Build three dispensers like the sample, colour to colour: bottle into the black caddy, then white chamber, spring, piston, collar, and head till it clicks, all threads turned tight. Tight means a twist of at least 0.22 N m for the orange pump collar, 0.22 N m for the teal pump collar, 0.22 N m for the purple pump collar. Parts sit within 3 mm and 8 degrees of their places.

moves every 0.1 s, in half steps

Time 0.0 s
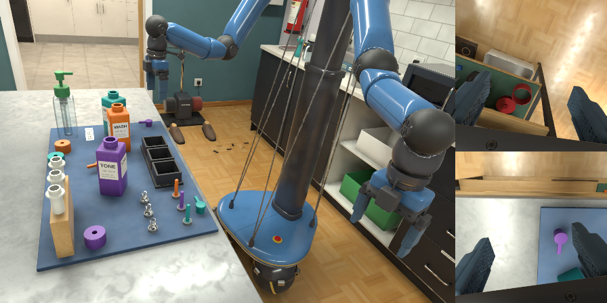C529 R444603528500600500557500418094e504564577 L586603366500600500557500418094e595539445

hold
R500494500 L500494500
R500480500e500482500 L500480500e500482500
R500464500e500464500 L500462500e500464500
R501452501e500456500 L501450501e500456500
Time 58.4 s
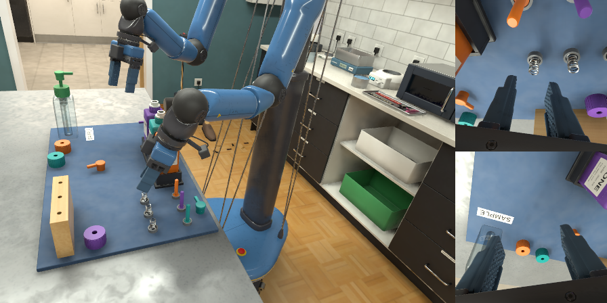C529 R426585484485597480581500442068e475567553 L461614405457591499505501400036e536568468

hold
hold
hold
hold
L496514498499500499500
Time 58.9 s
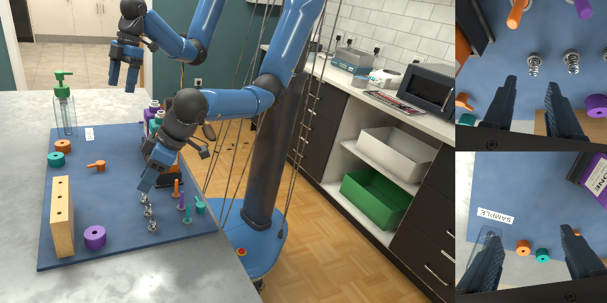C529 R426585484485597480581500442068e475567553 L461614405458591498505501400036e536568468

L493526498
L492530500
L492528500499498501474
L496522498
L500512500500500500500
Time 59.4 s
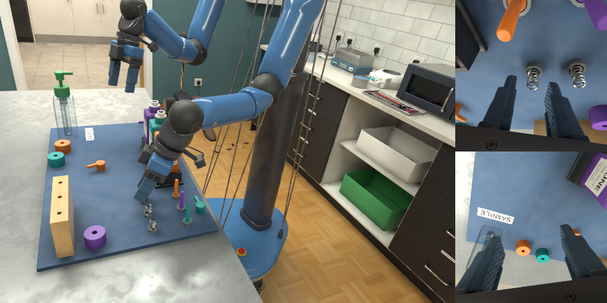C529 R425585484485597479581500442068e475567553 L459622405458591497506500400036e535568468

L500504500
hold
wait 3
L500498500500500500497
hold
hold
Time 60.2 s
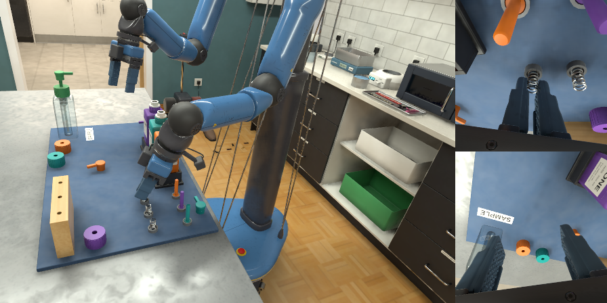C529 R426585484485597479581500442068e475567553 L459622405458591497506500400012e535568468

hold
L501472501503498500500
L503438506506492500500
L507404516506482503500
L511384529503472503500
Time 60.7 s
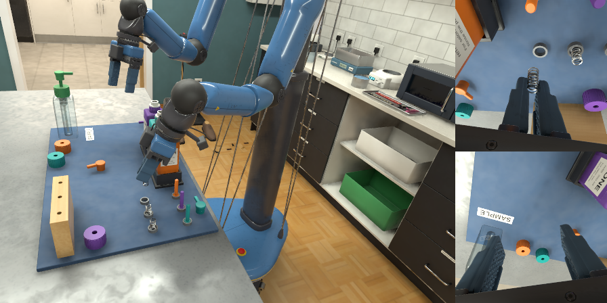C529 R425585484485597480581500442068e475567553 L459610406457590497513503401012e535568469

L515376541499464501500
L517378553494460500500
L521392568496460498500
L525412578497462497500
L525448575500470497500
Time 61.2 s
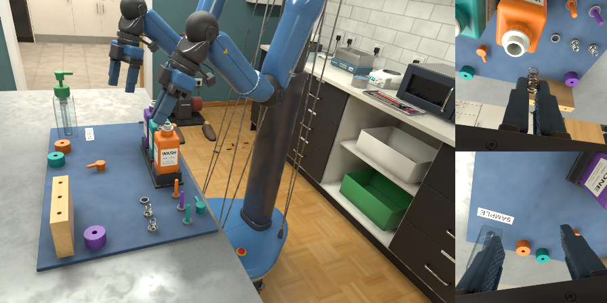C529 R426585484485597480581500442068e475567553 L465579422462590479546499411012e538571478

L520482564503480497500
L511498537503490497500
hold
hold
L500500500500500500500
